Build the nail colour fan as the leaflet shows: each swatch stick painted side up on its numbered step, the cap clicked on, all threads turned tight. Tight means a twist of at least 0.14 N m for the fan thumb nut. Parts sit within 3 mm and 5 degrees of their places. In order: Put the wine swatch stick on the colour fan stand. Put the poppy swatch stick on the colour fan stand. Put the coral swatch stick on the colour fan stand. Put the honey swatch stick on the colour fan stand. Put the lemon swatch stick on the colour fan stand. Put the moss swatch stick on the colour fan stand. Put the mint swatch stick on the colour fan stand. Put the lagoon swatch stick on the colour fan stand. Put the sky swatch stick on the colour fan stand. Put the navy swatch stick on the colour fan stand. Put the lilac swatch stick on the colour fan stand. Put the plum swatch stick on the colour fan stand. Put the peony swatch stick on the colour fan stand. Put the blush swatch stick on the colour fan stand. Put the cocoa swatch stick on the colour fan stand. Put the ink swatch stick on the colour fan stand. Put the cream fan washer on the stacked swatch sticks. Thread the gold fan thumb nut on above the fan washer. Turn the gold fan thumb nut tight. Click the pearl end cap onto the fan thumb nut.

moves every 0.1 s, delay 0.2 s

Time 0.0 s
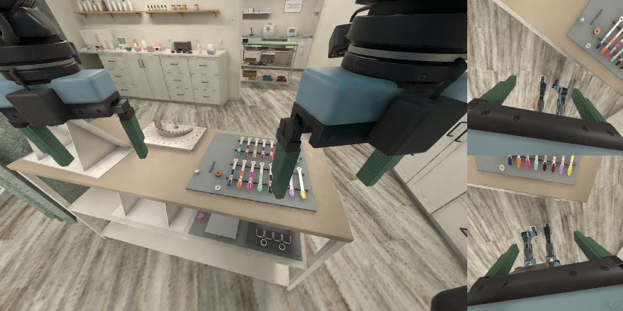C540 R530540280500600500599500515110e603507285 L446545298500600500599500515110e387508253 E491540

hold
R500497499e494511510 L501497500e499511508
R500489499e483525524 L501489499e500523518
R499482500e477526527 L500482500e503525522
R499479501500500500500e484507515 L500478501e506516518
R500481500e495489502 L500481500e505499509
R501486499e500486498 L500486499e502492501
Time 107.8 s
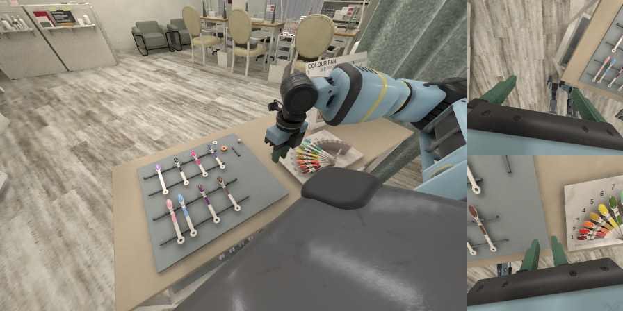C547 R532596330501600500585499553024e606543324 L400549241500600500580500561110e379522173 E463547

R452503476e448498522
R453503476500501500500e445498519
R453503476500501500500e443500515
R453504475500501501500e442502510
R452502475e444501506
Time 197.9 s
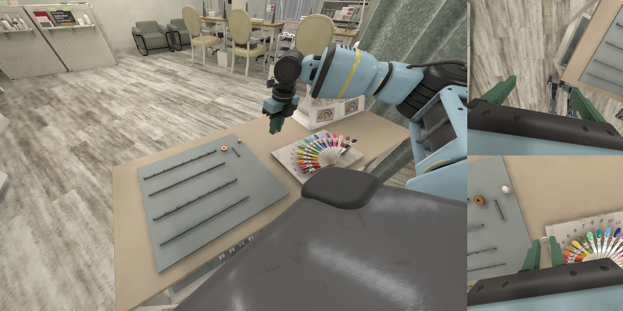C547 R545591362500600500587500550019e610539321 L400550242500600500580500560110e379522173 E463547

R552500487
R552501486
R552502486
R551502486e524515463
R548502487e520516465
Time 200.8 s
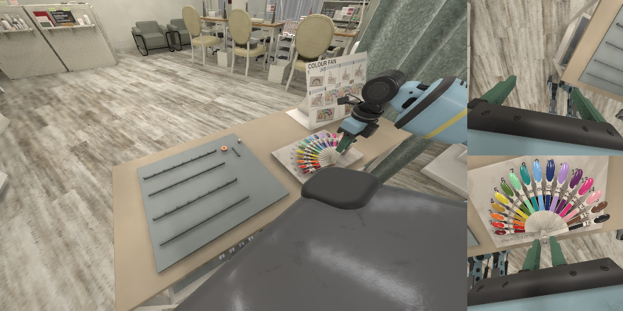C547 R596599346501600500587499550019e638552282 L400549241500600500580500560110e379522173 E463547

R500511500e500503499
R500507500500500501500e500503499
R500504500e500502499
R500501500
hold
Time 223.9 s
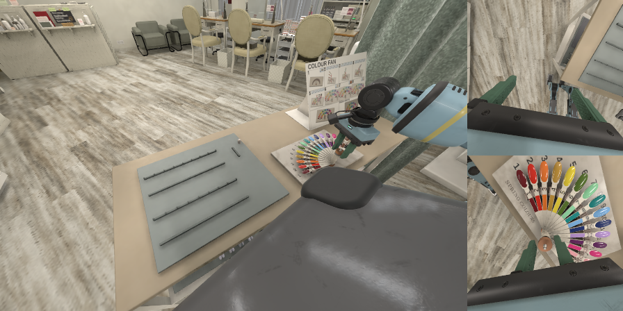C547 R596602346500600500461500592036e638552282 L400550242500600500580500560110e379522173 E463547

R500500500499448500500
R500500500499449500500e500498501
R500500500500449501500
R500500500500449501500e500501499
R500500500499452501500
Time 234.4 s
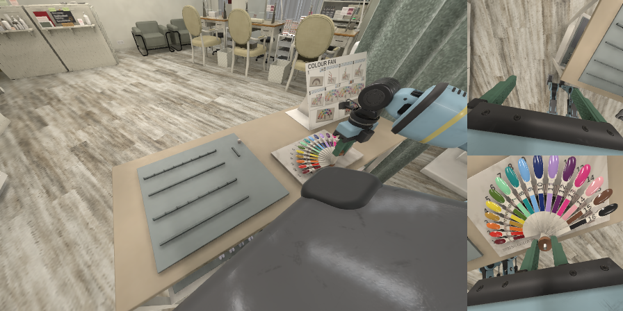C547 R596603346499600499599501516024e638553282 L400550242500600500580500560110e379522173 E463547

R500500501501552498500
R500500501501552498500e500502500
R500500501501551498500
R500500500501552498500e500501500
R500500500501552499500
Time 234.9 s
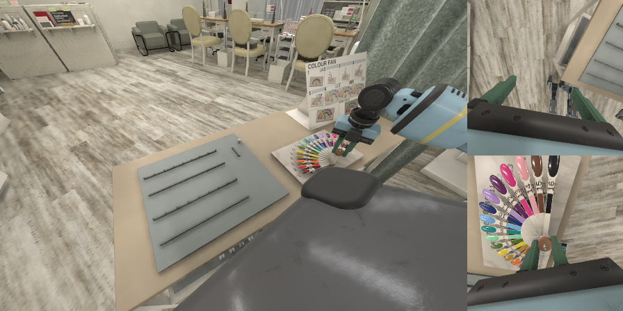C547 R596603346500600500569500428024e638554282 L400550242500600500580500560110e379522173 E463547

R500500500501552499500e499502501
R500500500501552499500
R500500500501552499500e500504499
R500500500501548499500
R500500500501530499500
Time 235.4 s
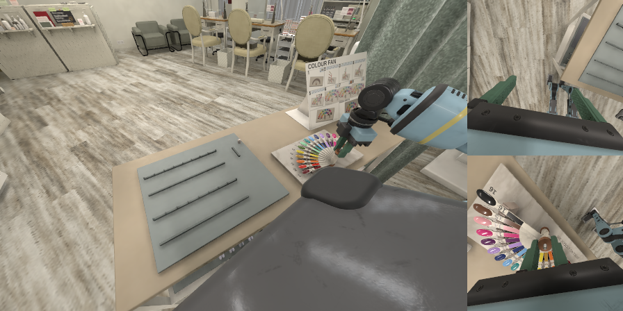C547 R596603346500600500479500402024e638555282 L400550241500600500580500561110e379522173 E463547

R500500500500510499500
hold
hold
R500500500500500500512
hold
hold
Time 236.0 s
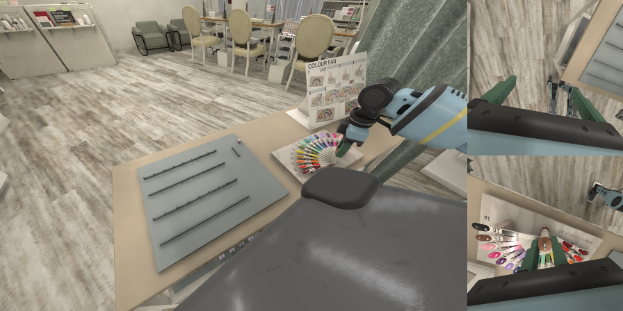C547 R596602346500600500454500411024e638554282 L400549241500600500580500560110e379522173 E463547

hold
R500500500500489499500e500501500
R500500500500468500500
R500500500499454501500e500500500
R500500500499449501500
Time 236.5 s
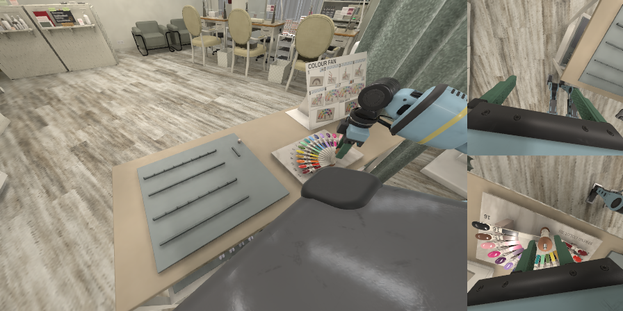C547 R596603346500600500460500408036e638555282 L400549242500600500580500560110e379522173 E463547

R500500500500448501500e500498500
R500500500500448500500e500500500
R500500500499449500500
R500500500499448501500e500499500
R500500500499449501500
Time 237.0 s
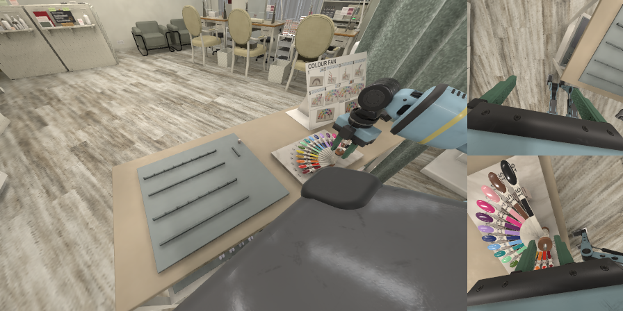C547 R596602346500600500549500413036e638554282 L400549241500600500580500561110e379522173 E463547

R500500500499449501500e500500500
R500500500499449500500
R500500500500449500500
R500500500499448501500e500500500
R500500500499449501500
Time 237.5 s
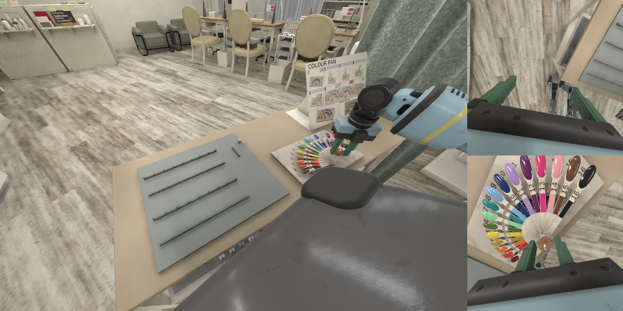C547 R596603346500600500600500491036e638553282 L400550242500600500580500560110e379522173 E463547

R500500500499448501500
R500501500499448500500e501499499
R500500500500448500500
R500500500499449501500e500500500
R500500500499449501500
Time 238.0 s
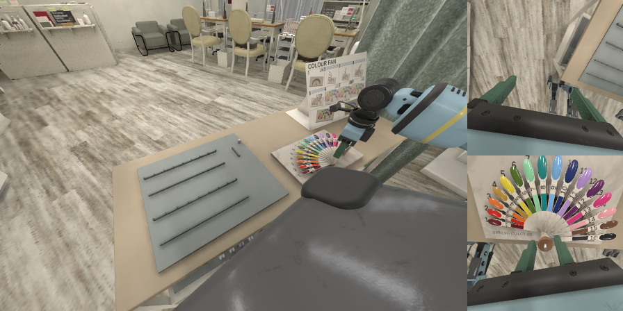C547 R596603346500600500555500583036e638552282 L400550241500600500580500561110e379522173 E463547

R500500500499449501500e500500500
R500500500499448500500
R500500500500449501500e500498500
R500500500500449501500
R500500500500449501500e499500501
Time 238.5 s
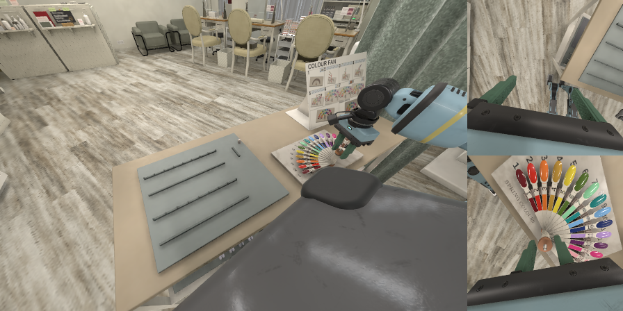C547 R596603346500600500462500593036e638551282 L400550242500600500580500560110e379522173 E463547

R500500500499449500500
R500500500499448500500e500501500
R500500500499449501500
R500500500499449501500
R500500500500460501500e499500501
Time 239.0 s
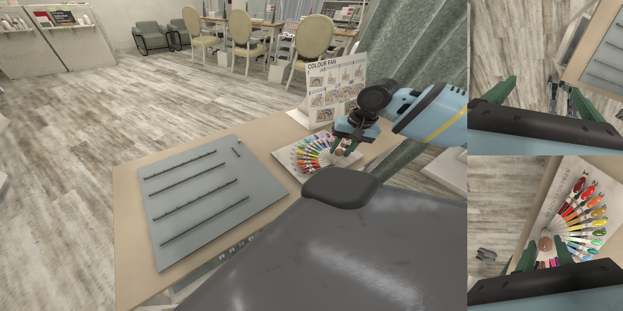C547 R596603346500600500402500521036e638551282 L400550242500600500580500560110e379522173 E463547

R500500500500480500500
R500500500500495500500
hold
R500500500500501500464
hold
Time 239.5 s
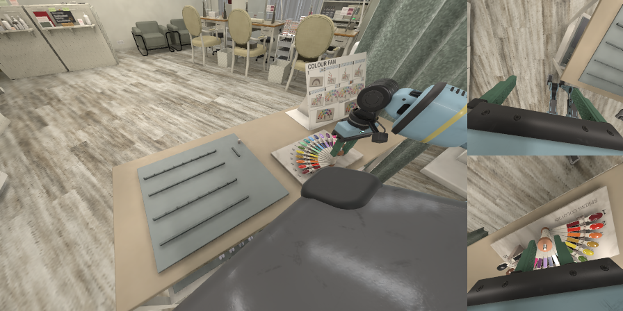C547 R596603346500600500403500475036e638551282 L400550242500600500580500560110e379522173 E463547

R500500500500500500500
hold
R500500500500511500500
R500500500501530500500
R500500500501544499500e500501500
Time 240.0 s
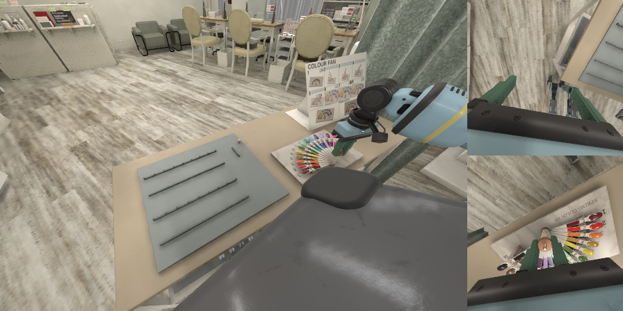C547 R596603346500600500403500478024e638551282 L400550242500600500580500561110e379522173 E463547

R500500500501548499500
R500500500501549499500e499503501
R500500500501548499500
R500500500501549499500e499502501
R500500500500549499500
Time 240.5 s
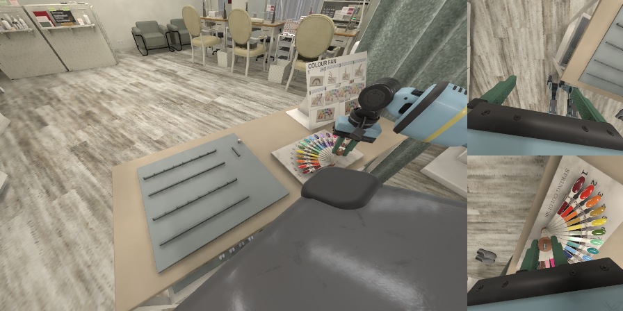C547 R596603346499600500417500556024e638551282 L400549241500600500580500561110e379522173 E463547

R500500500500548499500e500502500
R500500500500548498500
R500500500500549498500e499502502
R500500500501549499500
R500500500501549499500e499502501
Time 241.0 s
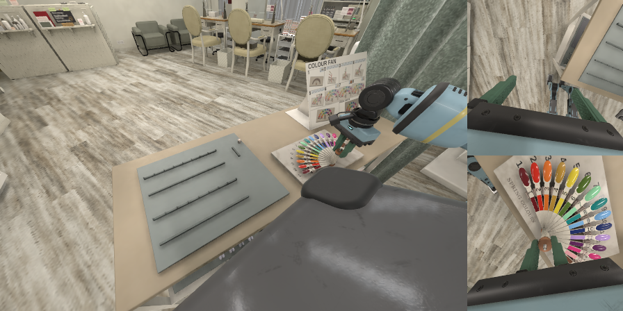C547 R596603346500600500494500600024e638552282 L400549241500600500580500561110e379522173 E463547

R500500500501549499500
R500500500501549499500e500501500
R500500500501549499500
R500500500501545499500e499502501
R500500500501536499500
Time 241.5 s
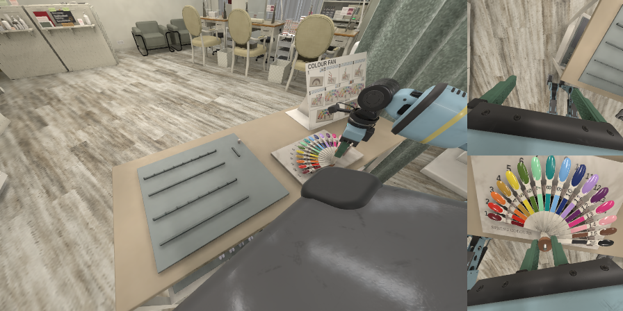C547 R596603346500600500575500566024e638552282 L400549241500600500580500561110e379522173 E463547

R500500500501530499500
R500500500501528499500e499502501
R500500500501528499500
R500500500500527499500
R500500500500527499500
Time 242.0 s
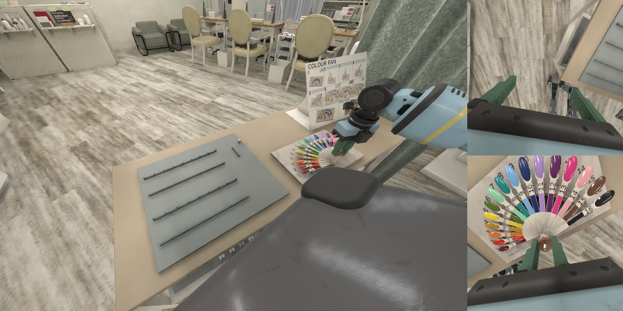C547 R596603346499600500599501512024e638553282 L400550242500600500580500560110e379522173 E463547

R500500500501527499500e499503501
R500500500501528498500
R500500500500528499500
R500500500500528499500
R500500500500527499500e499503501
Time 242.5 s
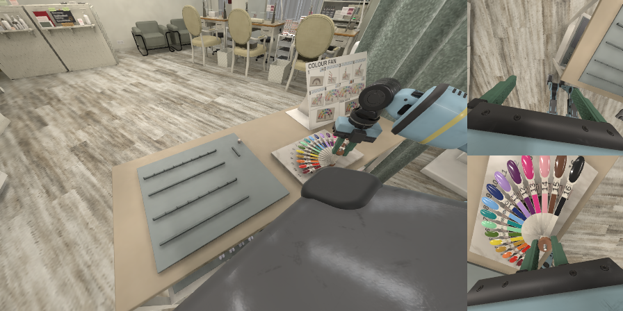C547 R596603346500600500592500462024e638553282 L400549241500600500580500561110e379522173 E463547

R500500500500527499500
R500500500500528499500
R500500500500528499500
R500500500500528499500e500502500
R500500500500528499500
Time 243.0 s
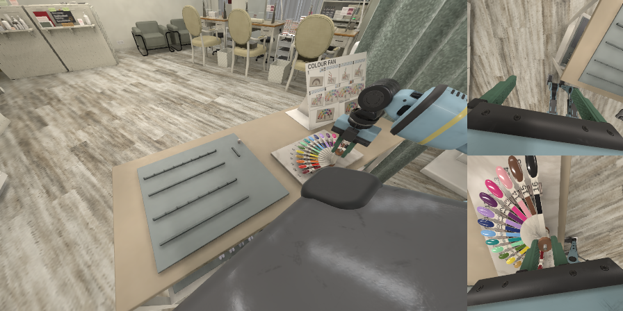C547 R596603346499600500561500420024e638554282 L400550242500600500580500560110e379522173 E463547

R500500500500527499500
R500500500500527499500e499500502
R500500500500528499500
R500500500500495500500
hold
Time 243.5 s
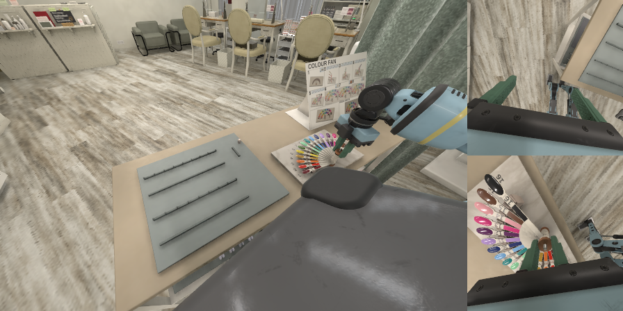C547 R596603346499600500513500401024e638554282 L400549241500600500580500561110e379522173 E463547

hold
hold
hold
R500500500500504500500
R500500500500509500500
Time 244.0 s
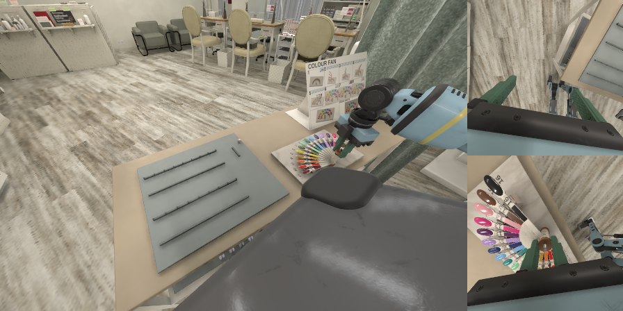C547 R596603346499600500517500401024e638553282 L400550241500600500580500560110e379522173 E463547

R500500500500507500500
hold
hold
R500500500500501500516
hold
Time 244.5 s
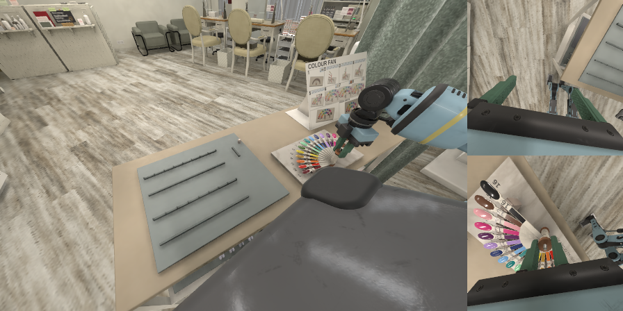C547 R596603346499600500510500400024e638553282 L400550242500600500580500560110e379522173 E463547

hold
hold
R500500500500489500500e499503501
R500500500500469501500
R500500500500455501500e500499500
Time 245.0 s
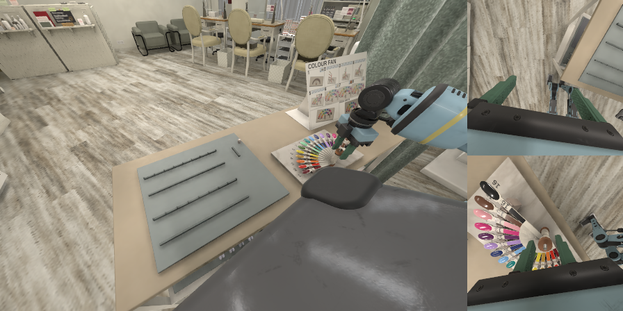C547 R596603346499600500511500401040e638553282 L400550242500600500580500560110e379522173 E463547

R500500500500451500500
R500500500500449500500e500499500
R500500500499449501500
R500496500499461501500e499500502
R500490500500481500500e500502500
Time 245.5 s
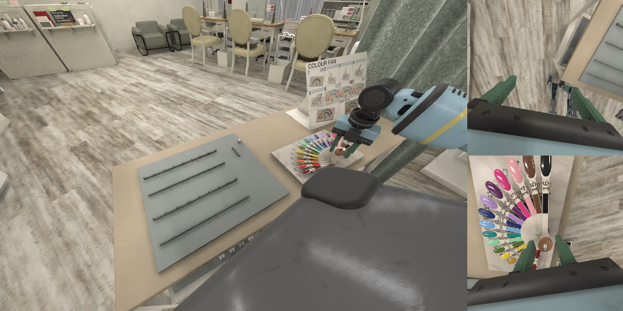C547 R596603346499600500587501451040e638553282 L400550242500600500580500560110e379522173 E463547

R493483503500494500492
R481477507500496500500
R468481512500493500500
R458492515500490499500
R452500518500487500500
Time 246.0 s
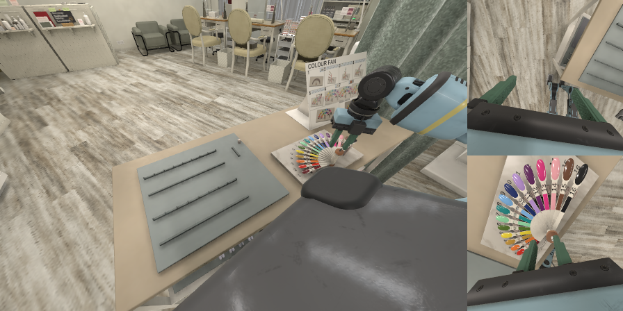C547 R589594349499600500596501472032e636550289 L400549241500600500580500561110e379522173 E463547

R450504518500486500500
R451505518500486500500
R451504518500486500500
R450504518500486500500
R450504518500486500500e464488534
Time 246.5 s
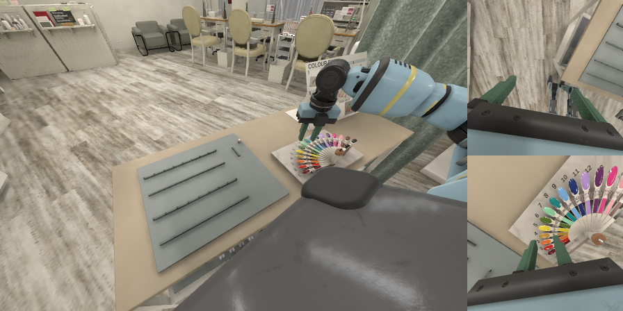C547 R562595359500600500600500497032e622543311 L400549241500600500580500560110e379522173 E463547

R451504518501487501500e461487531 Le500499499
R451504518501486501500e459489528
R451504518500486500500e456491526
R451505518500486500500
R451507518500486501500
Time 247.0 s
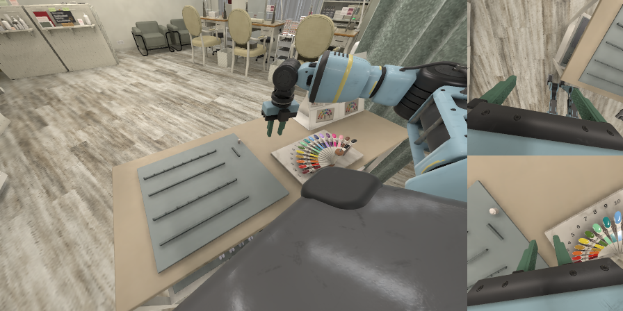C547 R535598369500600499597500524032e599537328 L400550241500600500580500560110e379522173 E463547

R452510518500487501500
R456516516501487500500
R463523513501487500500
R474525510500491500500
R487521506500496500500e483506502
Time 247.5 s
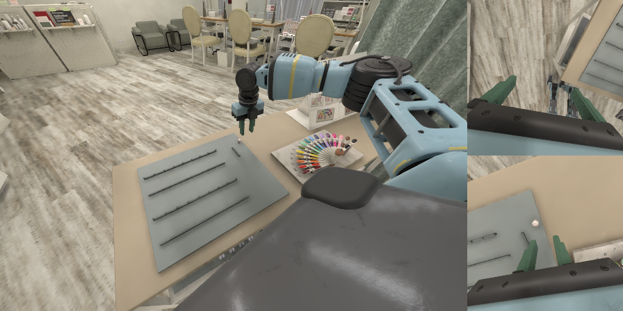C547 R510605378500600500588500547032e574539337 L400550242500600500580500561110e379522173 E463547

R496513502
hold
R501501500
hold
hold
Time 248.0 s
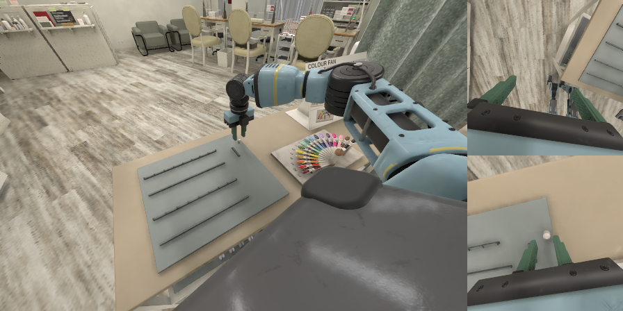C547 R507611379500600500586500551032e569541337 L400550242500600500580500560110e379522173 E463547

R501503502
R502506503
R502513502
R501517501
R500516500
R500510500
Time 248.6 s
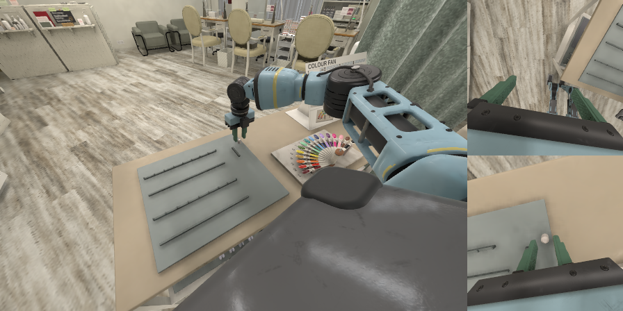C547 R508616380500600500586500550032e568544337 L400550242500600500580500560110e379522173 E463547

R500505500
hold
hold
R500500500500500500468
hold
hold
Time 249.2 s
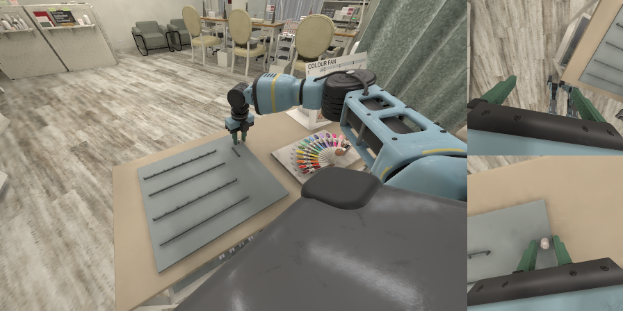C547 R508619380500600500586500550032e568545337 L400550242500600500580500561110e379522173 E463547

hold
hold
hold
R500493500
R500484500
R504470498
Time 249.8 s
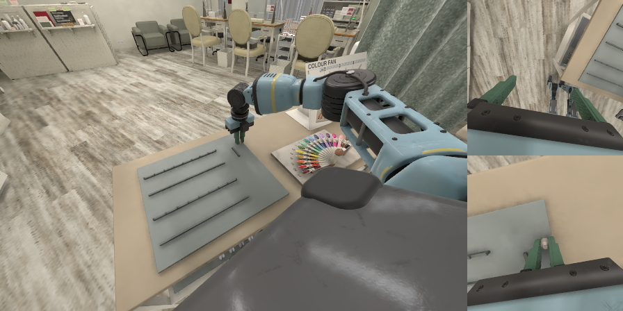C547 R508619380500600500586500550015e568544337 L400550242500600500580500560110e379522173 E463547

R510461496500500500500e515481498
R520458493e526479495
R531463489
R541473486
R546481484
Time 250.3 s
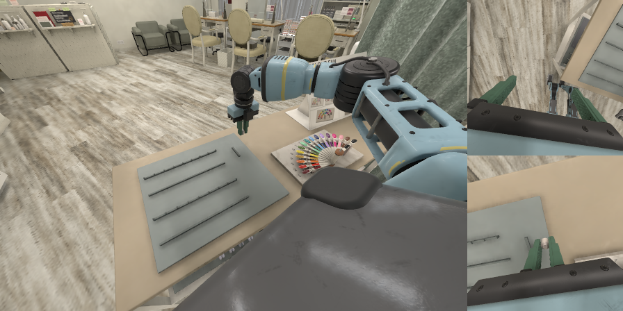C547 R514601378500600500586500551015e580536335 L400550242500600500580500560110e379522173 E463547

R548487483
R550491482
R550494482
R550496482
R550497482499500500500
